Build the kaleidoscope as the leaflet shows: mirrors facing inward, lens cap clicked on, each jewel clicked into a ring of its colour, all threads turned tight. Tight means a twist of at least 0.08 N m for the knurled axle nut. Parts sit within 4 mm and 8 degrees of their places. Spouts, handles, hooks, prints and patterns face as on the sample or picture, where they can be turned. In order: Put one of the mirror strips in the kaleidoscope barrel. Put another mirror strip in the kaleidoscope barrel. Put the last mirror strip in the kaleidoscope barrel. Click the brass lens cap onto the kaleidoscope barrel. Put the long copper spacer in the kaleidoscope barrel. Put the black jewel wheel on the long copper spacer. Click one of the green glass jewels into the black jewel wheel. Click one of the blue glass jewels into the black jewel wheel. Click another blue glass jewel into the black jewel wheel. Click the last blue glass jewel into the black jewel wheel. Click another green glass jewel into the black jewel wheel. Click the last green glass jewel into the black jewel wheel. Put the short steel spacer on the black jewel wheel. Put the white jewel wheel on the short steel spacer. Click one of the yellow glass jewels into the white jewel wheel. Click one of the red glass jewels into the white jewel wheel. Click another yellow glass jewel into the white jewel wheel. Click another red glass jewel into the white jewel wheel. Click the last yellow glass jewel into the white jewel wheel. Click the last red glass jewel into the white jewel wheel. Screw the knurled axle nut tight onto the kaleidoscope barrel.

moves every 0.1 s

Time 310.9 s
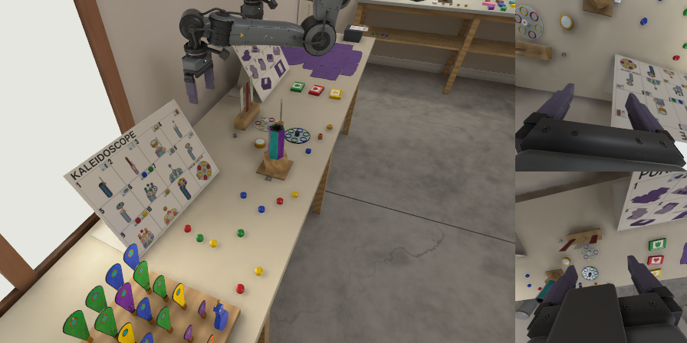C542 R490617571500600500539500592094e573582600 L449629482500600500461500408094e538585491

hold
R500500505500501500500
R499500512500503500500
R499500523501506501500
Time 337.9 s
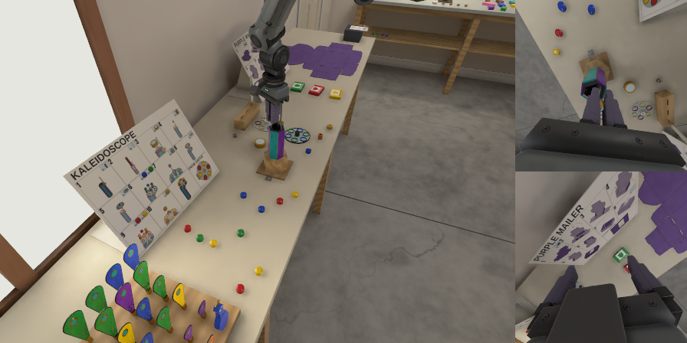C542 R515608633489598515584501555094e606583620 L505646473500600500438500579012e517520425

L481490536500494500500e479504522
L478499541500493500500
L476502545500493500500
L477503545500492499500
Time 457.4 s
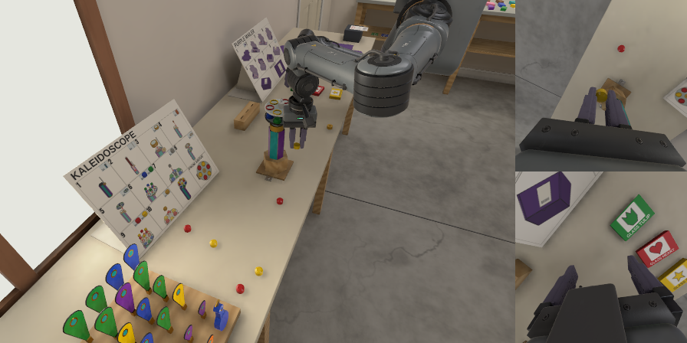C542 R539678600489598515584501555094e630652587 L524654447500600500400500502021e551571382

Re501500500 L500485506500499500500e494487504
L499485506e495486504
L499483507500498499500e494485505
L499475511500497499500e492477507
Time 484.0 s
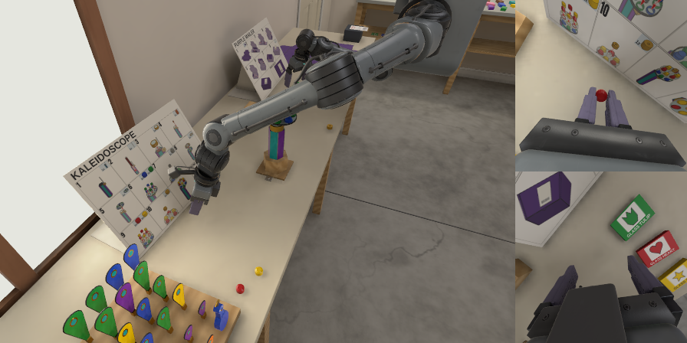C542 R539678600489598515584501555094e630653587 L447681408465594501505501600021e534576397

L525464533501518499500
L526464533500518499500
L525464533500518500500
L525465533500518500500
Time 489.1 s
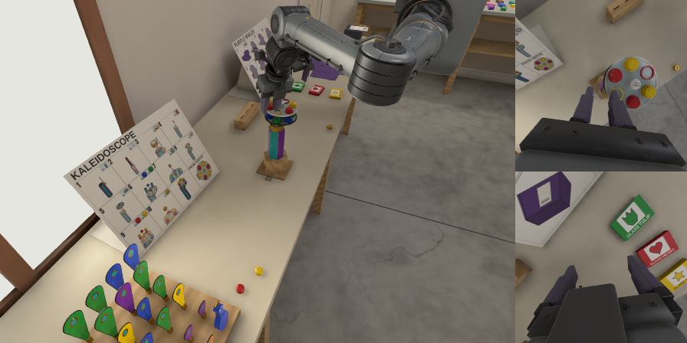C542 R539678600489598515584501555094e630652587 L503633466488595529592500539030e550567382

L495522449496489498500
L496522449496489498500
L496521450496489498500
L496522450496489497500
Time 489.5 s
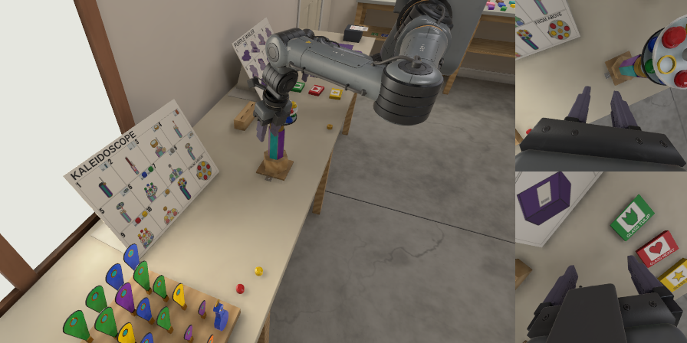C542 R539678600489598515584501555094e630652587 L500644441487597520583500556039e562572376

L496522449496489497500e518511494
L496521450496490498500e515511495
L496521451496490498500e514506495
L496521450496489497500e508500497
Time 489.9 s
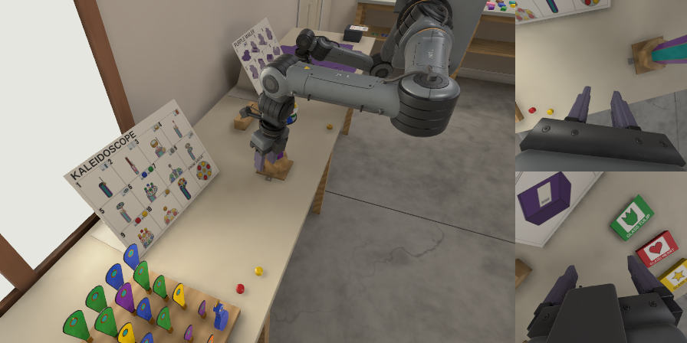C542 R539678600489598515584501555094e630652587 L498654418488598513573500568039e569576373

L496521449497489497500
L495520450497490497500
L497522450497490497500
L496521451497489497500
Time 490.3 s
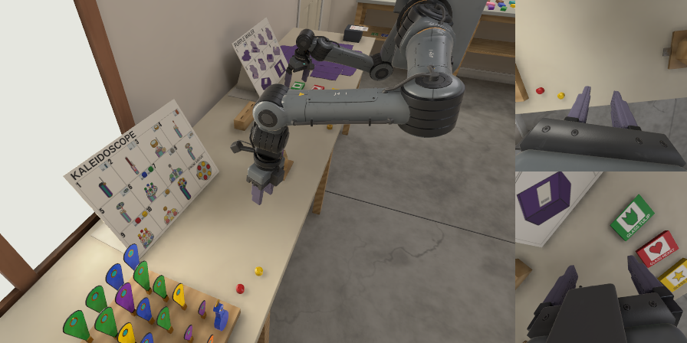C542 R539678600489598515584501555094e630652587 L497663396492599507561499579039e570576373

L496521451497489497500
L496521451497489496500
L497522451497490496500
L496524453497490497500
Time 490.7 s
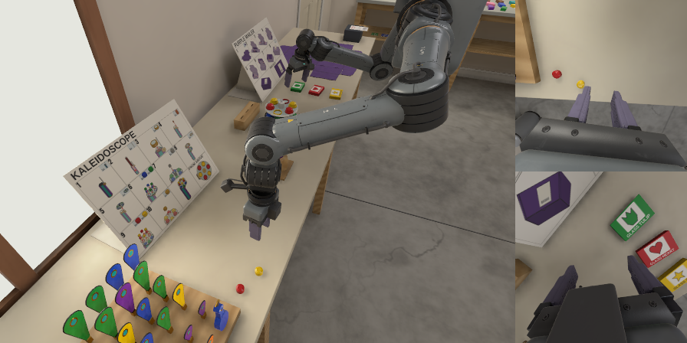C542 R539678600489598515584501555094e630652587 L495673374497600502547499588039e564574375

L497531463498492498500
L498537475499495499500
L499533488499497499500
L500524497
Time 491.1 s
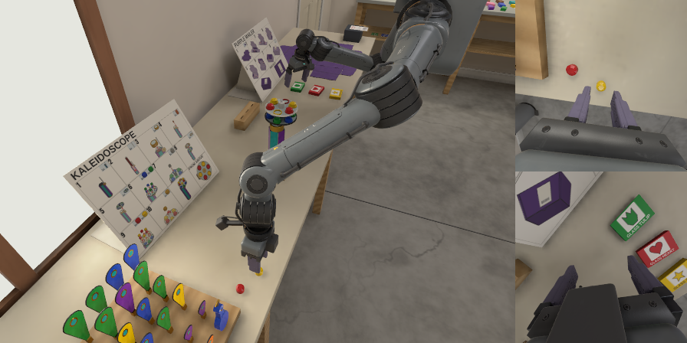C542 R539678600489598515584501555094e630652587 L494687362500600500539500592039e553576381

L500512500
hold
L500500500
hold
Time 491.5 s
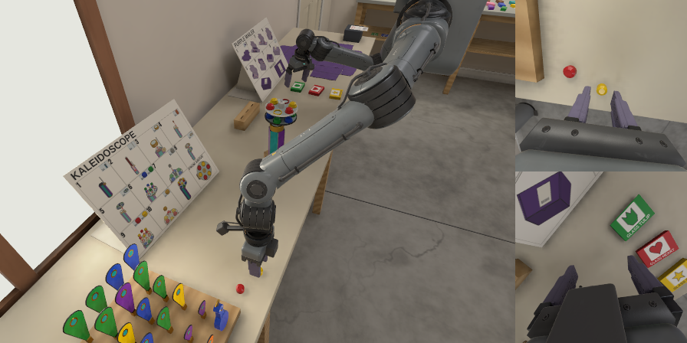C542 R539678600489598515584501555094e630652587 L494690361500600500539500592039e552577382

hold
hold
L500507501
L500514501
L500515501
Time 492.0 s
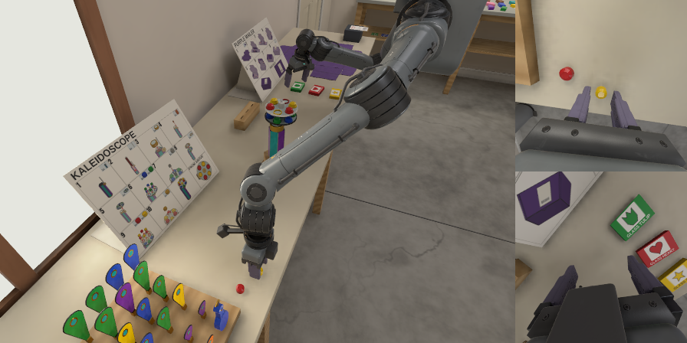C542 R539678600489598515584501555094e630652587 L494694362500600500539500592039e550578383

L500511501
L501505500
hold
L500500500
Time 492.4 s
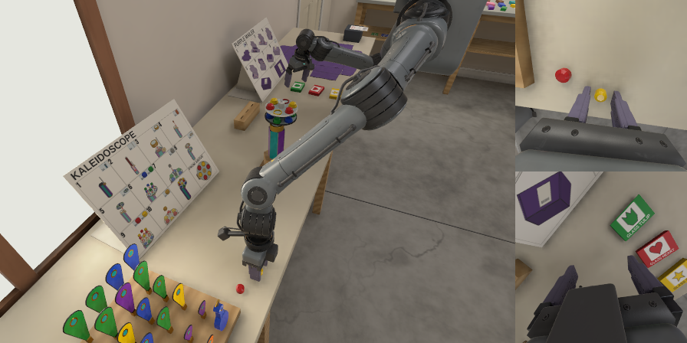C542 R539678600489598515584501555094e630652587 L494696362500600500539500592039e549579384

L499500500500500500462
hold
hold
hold
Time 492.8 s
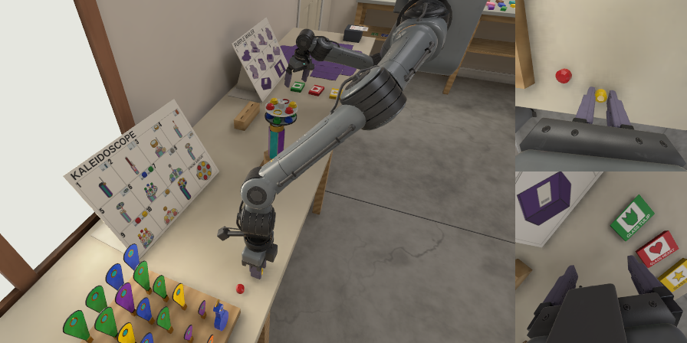C542 R539678600489598515584501555094e630652587 L494696362500600500539500592022e549579384

hold
hold
L500499501
L500492503
L499485507
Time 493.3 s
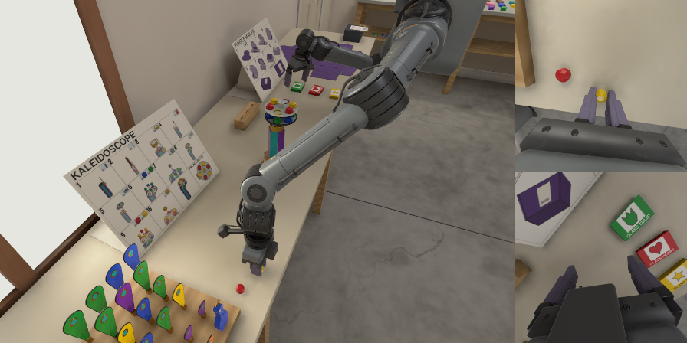C542 R539678600489598515584501555094e630652587 L494695363500600500539500592021e550578383

L497479520
L496476534
L495474542
L495473545
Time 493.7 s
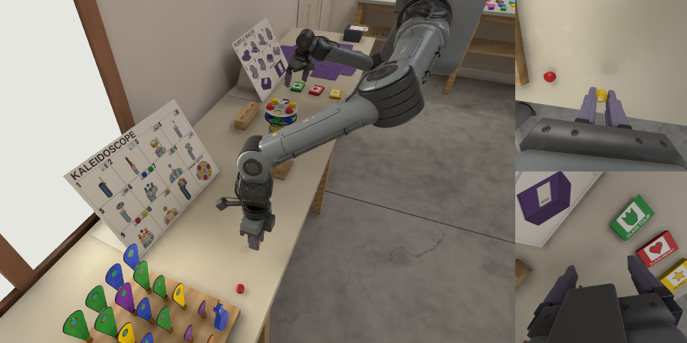C542 R539678600489598515584501555094e630652587 L492683378500600500539500592021e555575379

L495473545
L495473545
L495473546
L495473546
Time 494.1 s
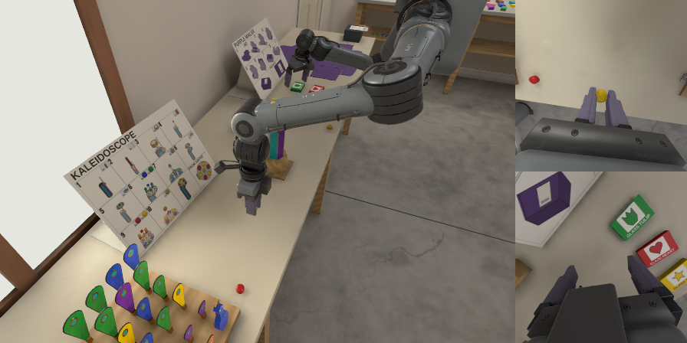C542 R539678600489598515584501555094e630652587 L490671398500600500539500592021e555573379

L495473545
L497473545
L501473545
L505473544
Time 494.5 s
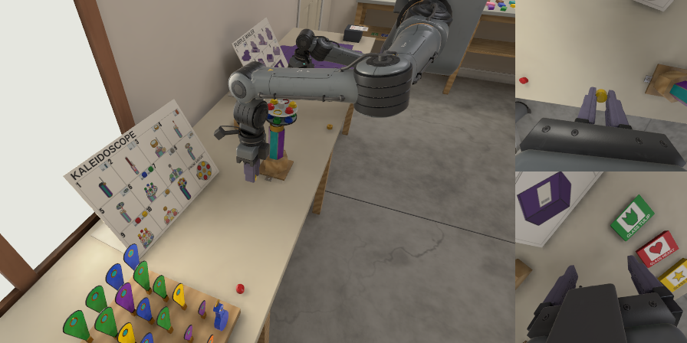C542 R539678600489598515584501555094e630652587 L490658418500600500539500592021e551571382

L508476539
L510479534
Re500500500 L511480533e492487506
L513478535e490478509
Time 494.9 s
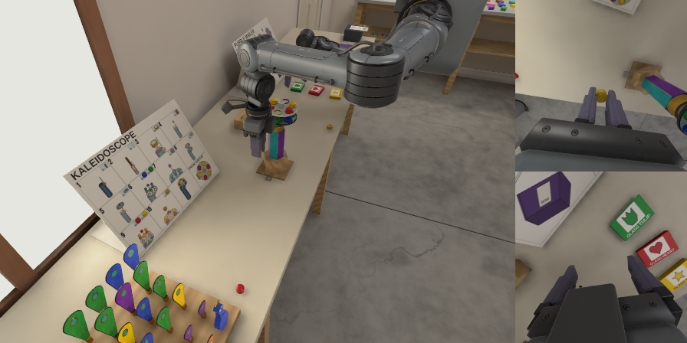C542 R539678600489598515584501555094e630652587 L495649434500600500539500592021e547568385

L515474538e489476510
L517474539e488477512
L517474541e486477515
L516473542e485475518
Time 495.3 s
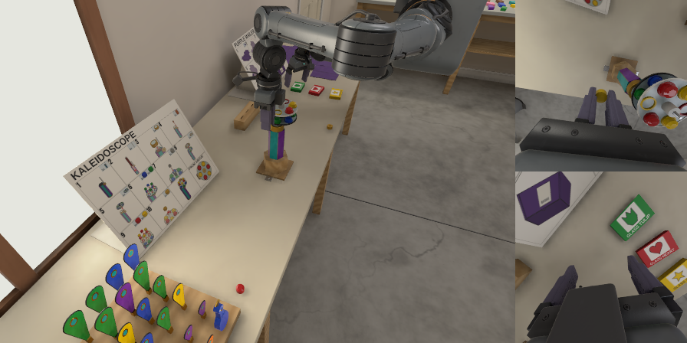C542 R539678600489598515584501555094e630652587 L501638449500600500539500592021e541558390

L516474543500501500500e485470522
L516477542e486470524
L515484536e488478521
L510499523501500499500e491491514
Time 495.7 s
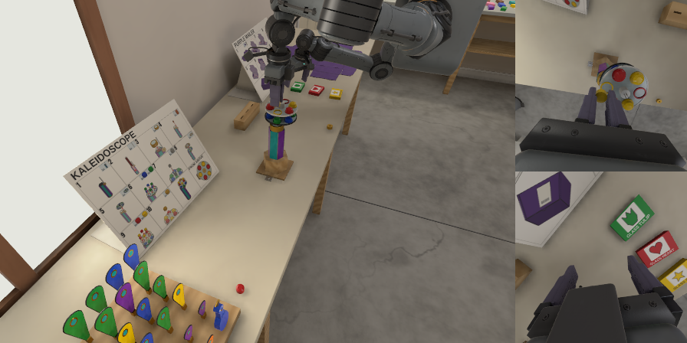C542 R539678600489598515584501555094e630652587 L509629468499600499539501592021e535546401

L504511510
L501511503
L500506501
hold
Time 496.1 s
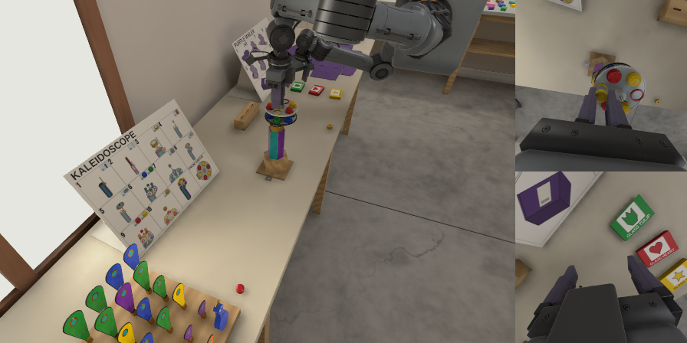C542 R539678600489598515584501555094e630652587 L510633470500600500539500592021e533546403

hold
L499501500
L499505500
L500509500
L500510500
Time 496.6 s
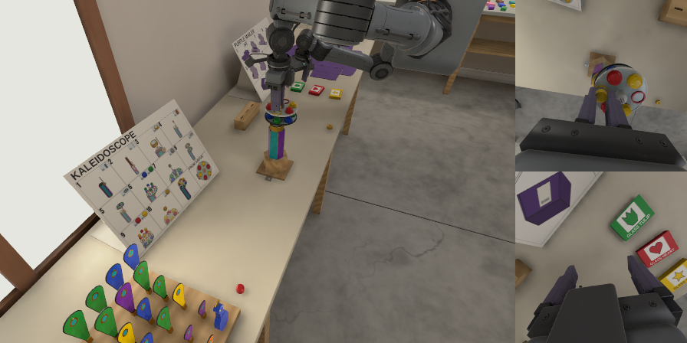C542 R539678600489598515584501555094e630652587 L510635470500600500539500592021e533547403

L500509500
L500507500
L501506500
L501507499
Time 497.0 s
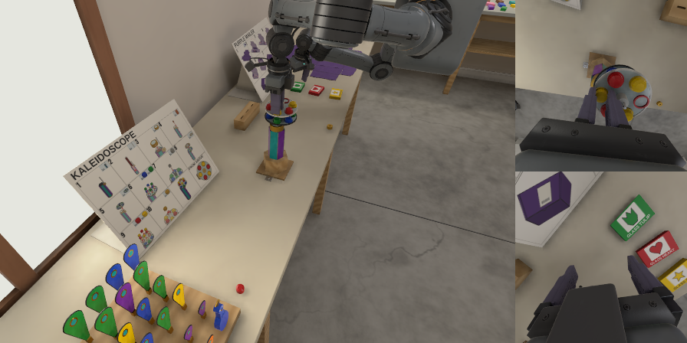C542 R539678600489598515584501555094e630652587 L509637470500600500539500592021e532548403

L501508499
L502508499
hold
hold
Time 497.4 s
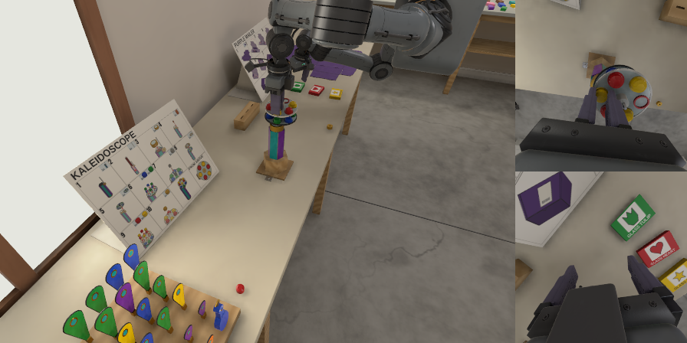C542 R539678600489598515584501555094e630652587 L509638470500600501539499592021e532549403

L501503499
L501500499499500500510
L501499499499500500509
hold
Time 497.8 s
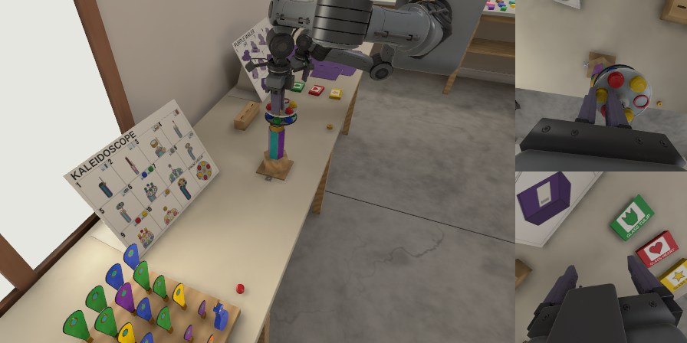C542 R539678600489598515584501555094e630652587 L510637470500600500539500592021e532549403

hold
hold
hold
L499498500
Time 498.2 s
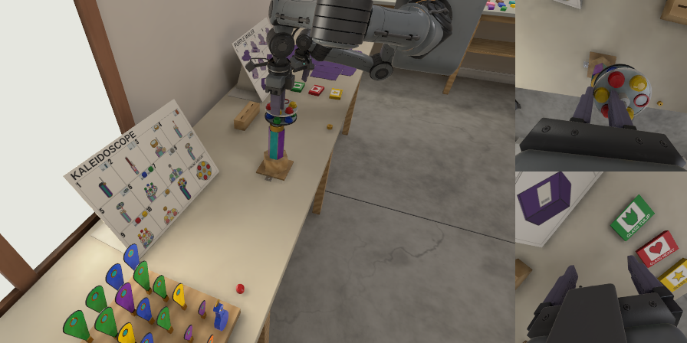C542 R539678600489598515584501555094e630652587 L510637470500600500539500592030e532548403

L499492500
L498484499500499500500
L493476492500497501500
L486474482500494502500e514490488
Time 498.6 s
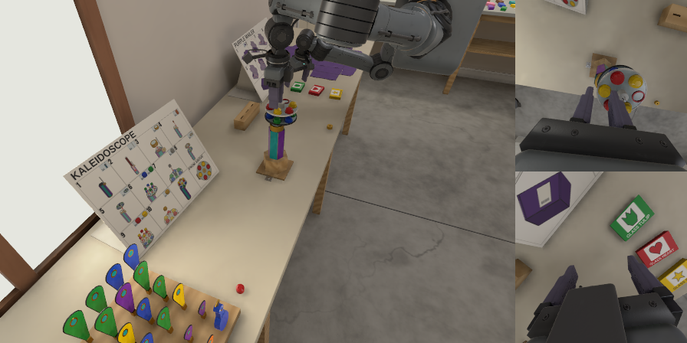C542 R539678600489598515584501555094e630652587 L507629467499600500536500593030e534547401

L480490472501490502500e516496484
L474510466501488503509e513510482
L472521464501487503500e510518483
L472524464500487504500
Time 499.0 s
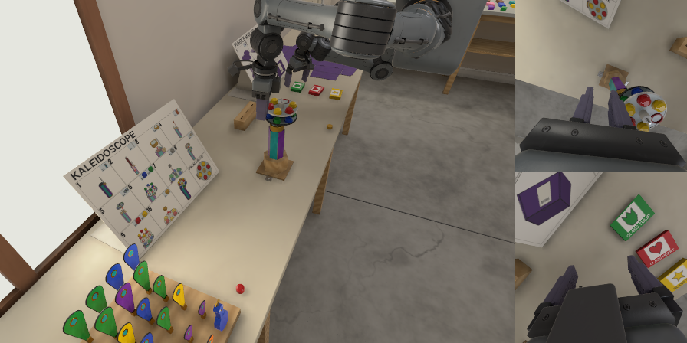C542 R539678600489598515584501555094e630652587 L496633452495600502518499598030e540549394

L471524464500487504500
L471524463500487504500
L472523463500487504500
L473524463500487504500e505520492
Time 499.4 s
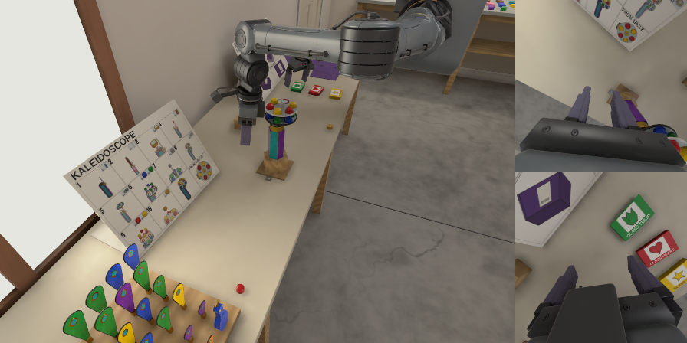C542 R539678600489598515584501555094e630652587 L485642438490599501501500600039e543557389

L475524461499486504500e505522492
L478525460499486504500e506520492
L482525459499486504500
L486525457499486504500
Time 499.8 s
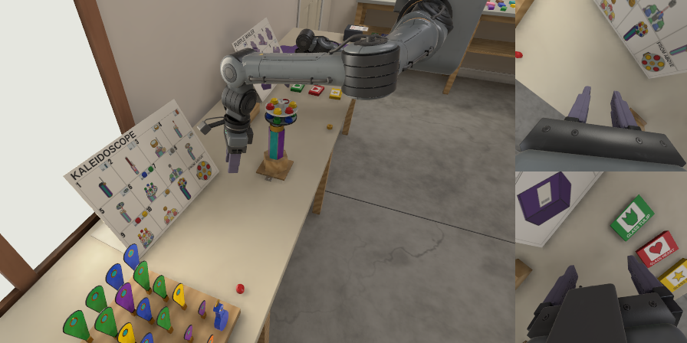C542 R539678600489598515584501555094e630652587 L474655418485599496477500597039e545565386

L491524456499486505500
L496525455499486505500e512514490
L500525455498487504500e513513490
L504524455498487503500
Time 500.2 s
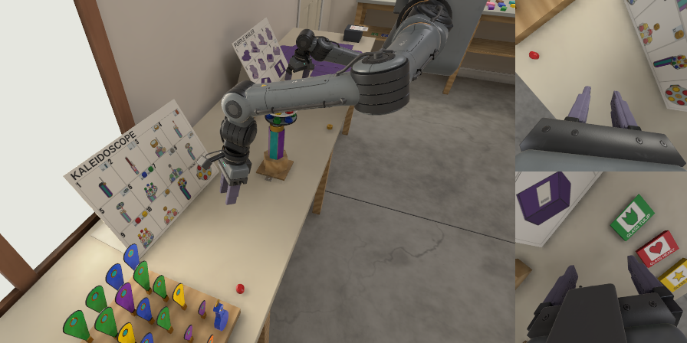C542 R539678600489598515584501555094e630652587 L473666398480598491458500591039e550571382

L507523455498487504500
L510523455498487504500
L512523455498487503500
L511523455498487503500
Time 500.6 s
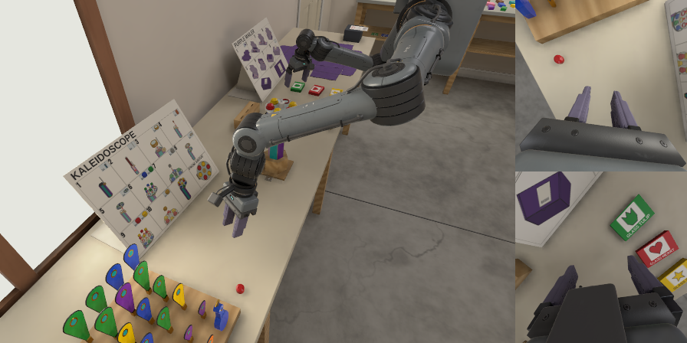C542 R539678600489598515584501555094e630652587 L477676378478596484440500580039e556574379

L511522455498487503500
L511522455497487503500
L511522457497488502500
L510520462498489502500
